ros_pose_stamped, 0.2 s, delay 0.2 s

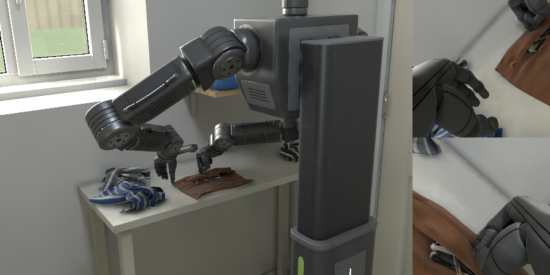R 519 10 828, 10 7 -99, 99 0 10, 0, tips 18 37 68, 14 40 105, 6 37 63, -9 34 56, -19 32 50. L 430 181 878, 6 -9 -99, -96 26 -8, 25, tips 12 -21 104, 18 -59 105, 0 -58 106, -11 -59 102, -23 -60 92. Base. Camera -798 792 1420, 82 -50 -29, -53 -85 -3
right_pose: {position: {x: 0.5188, y: 0.0097, z: 0.8280}, orientation: {x: 0.704, y: 0.707, z: 0.060, w: 0.013}}
right_gripper: {position: 0.0000}
right_thumb: {thumb_x: 0.0181, thumb_y: 0.0367, thumb_z: 0.0677}
right_index: {index_x: 0.0144, index_y: 0.0405, index_z: 0.1047}
right_middle: {middle_x: 0.0055, middle_y: 0.0369, middle_z: 0.0628}
right_ring: {ring_x: -0.0086, ring_y: 0.0340, ring_z: 0.0559}
right_little: {little_x: -0.0191, little_y: 0.0322, little_z: 0.0504}
left_pose: {position: {x: 0.4302, y: 0.1806, z: 0.8775}, orientation: {x: 0.608, y: -0.792, z: 0.053, w: 0.001}}
left_gripper: {position: 0.0253}
left_thumb: {thumb_x: 0.0122, thumb_y: -0.0205, thumb_z: 0.1037}
left_index: {index_x: 0.0179, index_y: -0.0586, index_z: 0.1051}
left_middle: {middle_x: 0.0002, middle_y: -0.0583, middle_z: 0.1056}
left_ring: {ring_x: -0.0106, ring_y: -0.0587, ring_z: 0.1024}
left_little: {little_x: -0.0233, little_y: -0.0600, little_z: 0.0920}
base: {forward: 0.0000, left: 0.0000, turn_left: 0.000}

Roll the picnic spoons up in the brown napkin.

right_pose: {position: {x: 0.5069, y: 0.0106, z: 0.8294}, orientation: {x: 0.704, y: 0.707, z: 0.059, w: 0.013}}
right_thumb: {thumb_x: 0.0185, thumb_y: 0.0372, thumb_z: 0.0680}
right_index: {index_x: 0.0140, index_y: 0.0404, index_z: 0.1050}
right_middle: {middle_x: 0.0055, middle_y: 0.0369, middle_z: 0.0627}
right_ring: {ring_x: -0.0087, ring_y: 0.0340, ring_z: 0.0564}
right_little: {little_x: -0.0191, little_y: 0.0322, little_z: 0.0503}
left_gripper: {position: 0.0255}
left_thumb: {thumb_x: 0.0121, thumb_y: -0.0206, thumb_z: 0.1037}
left_index: {index_x: 0.0178, index_y: -0.0586, index_z: 0.1051}
left_middle: {middle_x: 0.0000, middle_y: -0.0586, middle_z: 0.1056}
left_ring: {ring_x: -0.0102, ring_y: -0.0578, ring_z: 0.1025}
left_little: {little_x: -0.0230, little_y: -0.0607, little_z: 0.0919}
